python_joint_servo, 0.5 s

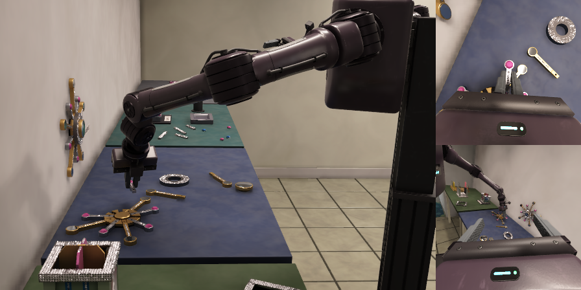R joints 79 128 -96 122 -2 73 -131, 330 -345 398, 41 91 -7, 85 -35 39, 110. L joints 71 45 -91 73 -43 6 -117, 621 194 73, 31 -42 -85, -80 -60 0, 10. Torso joints 805. Base. Camera 36 1344 539, 28 -92 -27, -96 -29 3
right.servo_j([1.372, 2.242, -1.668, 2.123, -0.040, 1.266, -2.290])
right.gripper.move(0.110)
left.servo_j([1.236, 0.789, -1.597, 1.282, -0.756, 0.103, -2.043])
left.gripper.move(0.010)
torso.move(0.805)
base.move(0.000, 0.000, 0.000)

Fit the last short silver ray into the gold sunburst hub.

right.servo_j([1.372, 2.244, -1.668, 2.124, -0.040, 1.267, -2.291])
left.servo_j([1.200, 0.691, -1.640, 1.014, -0.710, 0.241, -2.172])
left.gripper.move(0.000)
